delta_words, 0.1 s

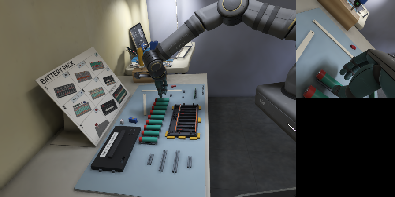R 12 422 880, 1 100 0, 33 0 94, 23, tips 13 22 104, 17 57 105, 4 57 106. Base. Camera 481, -5 45 89, 99 12 0

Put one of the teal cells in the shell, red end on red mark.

R left 4 down 4 away 5 ccw 6 close 1t500500500i500500500m500500500 B500500500
